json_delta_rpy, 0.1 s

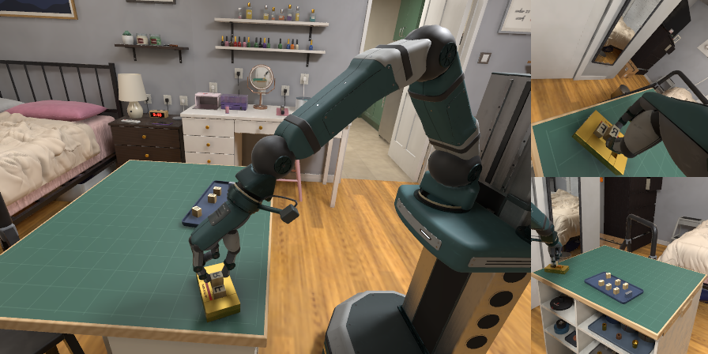R 652 262 53, -1 1 -100, 93 36 -1, 8, tips 15 30 124, 15 63 125, 6 45 63. Camera 593 644 428, -5 -91 -42, -100 4 4

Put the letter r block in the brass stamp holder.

{"arm": {"position": {"x": -0.2, "y": 0.0, "z": -2.3}, "grip": 0.00}}
